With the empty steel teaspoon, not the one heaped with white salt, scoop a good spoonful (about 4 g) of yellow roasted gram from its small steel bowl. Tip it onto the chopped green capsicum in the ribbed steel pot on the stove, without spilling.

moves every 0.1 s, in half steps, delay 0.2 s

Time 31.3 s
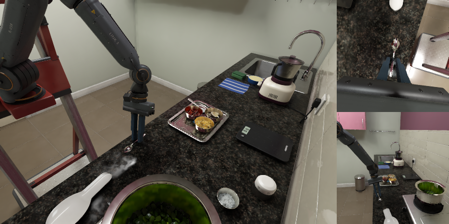C536 R473639384496594466413514548021e406495412

R480408503500500500540
R469404507500500500540
R463410508500500500540
R465424508500500502540
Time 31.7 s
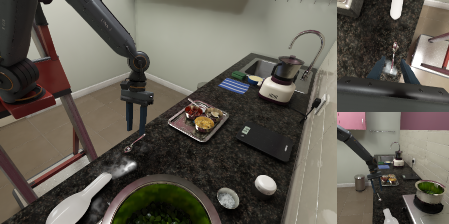C536 R472626385496594466413514548061e395489413

R473446507500500502540
R483466505500500502540
R492484501498500500540
R498494500498500500526
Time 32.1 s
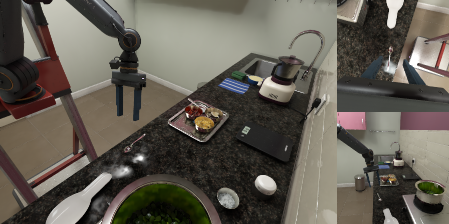C536 R465610386497594466413514548082e381483414

R500500500
hold
hold
hold
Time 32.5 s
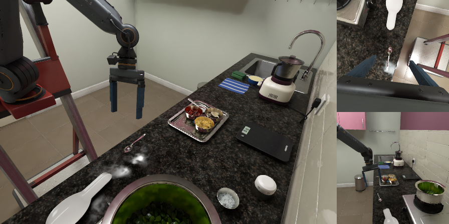C536 R464608386496594466413514548126e379482414

hold
hold
hold
hold
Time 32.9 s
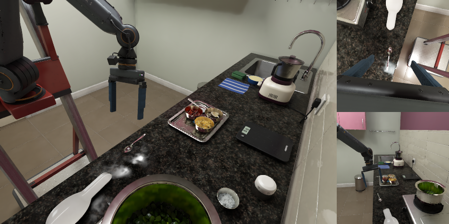C536 R464608386496594466413514548128e379483414

hold
hold
hold
hold
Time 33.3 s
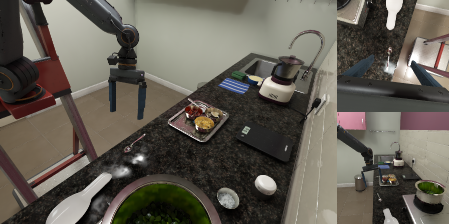C536 R464608386496594466413514548128e379483414

done
